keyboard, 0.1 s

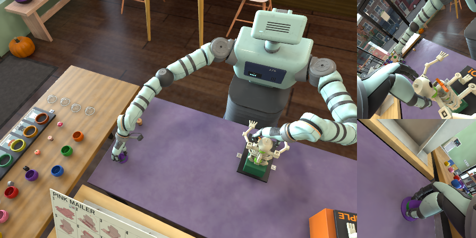R -349 1080 528, 0 100 0, -65 0 -76, 23, tips 13 22 106, 19 57 107, 2 59 107. L 274 835 451, 1 100 0, 92 -1 -38, 58, tips 14 -4 105, 18 -74 105, 3 -74 105. Base. Camera 1098, -6 82 56, 100 7 0

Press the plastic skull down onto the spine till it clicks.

R> x15 L> r7 x1
